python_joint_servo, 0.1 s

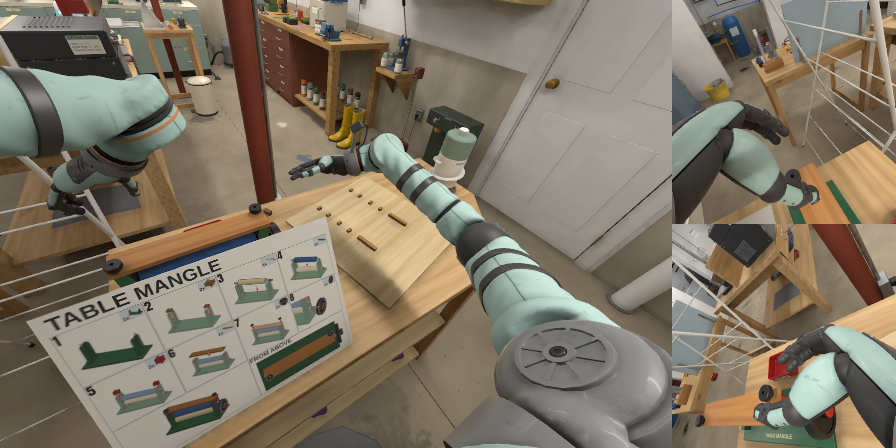R joints 46 54 -17 71 134 -72 69, 615 -261 254, -7 99 -9, 87 2 -49, 48, tips 12 9 104, 17 70 105, 4 70 105. L joints 124 29 -105 76 -133 120 -56, 597 79 316, 46 0 -89, 1 -100 0, 60, tips 13 -3 104, 18 -75 106, 3 -76 105. Torso joints 231. Base. Head -31 37. Camera 141 -47 599, 59 -41 -70, -52 -85 7
right.servo_j([0.801, 0.937, -0.289, 1.235, 2.347, -1.252, 1.202])
right.gripper.move(0.048)
right.move_thumb(0.012, 0.009, 0.104)
right.move_index(0.017, 0.070, 0.105)
right.move_middle(0.004, 0.070, 0.105)
left.servo_j([2.161, 0.499, -1.839, 1.319, -2.328, 2.095, -0.986])
left.gripper.move(0.060)
left.move_thumb(0.013, -0.003, 0.104)
left.move_index(0.018, -0.075, 0.106)
left.move_middle(0.003, -0.076, 0.105)
torso.move(0.231)
base.move(0.000, 0.000, 0.000)
head.move(-0.548, 0.649)

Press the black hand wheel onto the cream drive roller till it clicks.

finish()
